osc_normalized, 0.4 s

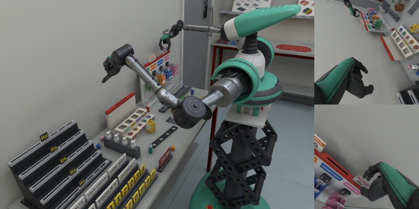R 688 -353 1138, 10 -18 -98, 99 6 9, 28, tips 15 26 124, 24 68 126, 6 68 125, -10 41 63, -21 39 58. L 536 452 1250, 64 27 -72, -38 92 1, 24, tips 15 -20 124, 15 -74 126, 6 -43 74, -10 -40 66, -21 -39 59. Base. Camera -173 1158 1675, 46 -73 -51, -86 -52 -3

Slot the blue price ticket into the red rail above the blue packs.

[-0.033, 0.003, 0.103, 0.000, 0.000, 0.000, 0.43, 0.000, 0.000, 0.000, 0.000, 0.000, 0.000, 0.000, 0.000, 0.000, 0.002, -0.009, 0.014, -0.003, 0.001, 0.007, 0.000, 0.000, 0.000, 0.000, 0.000, 0.000, 0.50, 0.000, 0.000, 0.000, 0.000, 0.000, 0.000, 0.000, 0.000, 0.000, 0.000, 0.000, 0.000, 0.000, 0.000, 0.000, 0.000, 0.000, 0.000]
